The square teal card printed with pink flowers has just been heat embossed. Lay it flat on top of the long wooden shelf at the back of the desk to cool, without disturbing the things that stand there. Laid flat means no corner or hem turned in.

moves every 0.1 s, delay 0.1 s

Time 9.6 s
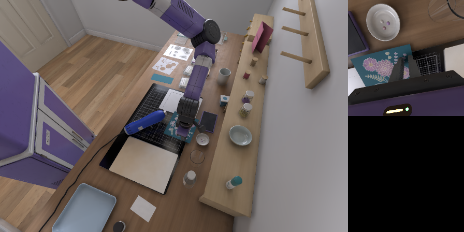C557 R515692341500600500461500408014e535596419

R502494500499499500503
R502487502495499502500
R503482505490500504508
R505481509486500506500e497487545
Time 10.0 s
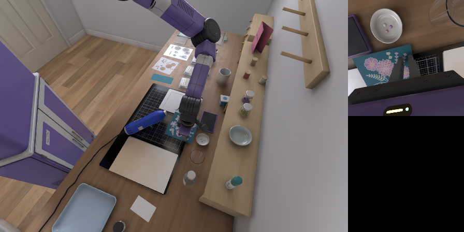C557 R516689341499600497462497407016e535595422

R507482512484500507505
R509484514484500507500
R510487516484500507506
R511489518484500507500
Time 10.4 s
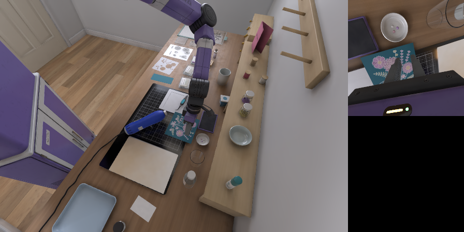C557 R519682346489596475463473411027e532590444

R512490519483500507507
R513491520483500507500
R514494522484500507506
R515496523484500506500
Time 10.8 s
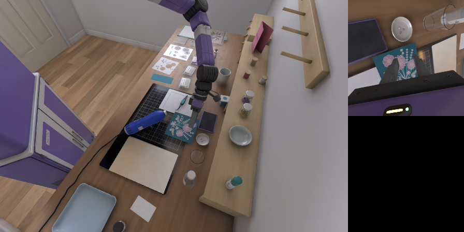C557 R525677356479584449468445423046e521583466

R515497523484500506506
R515498524483501507500
R514500524483501507503
R510501520486500505500
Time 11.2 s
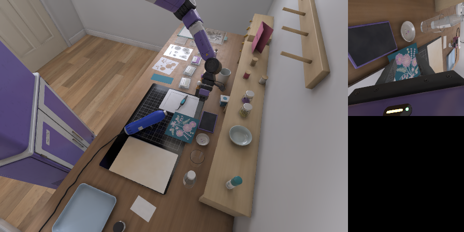C557 R533677367471566431475425439055e505592474

R507501514491500503500
R504500507496501502500
hold
R499500499500500500500
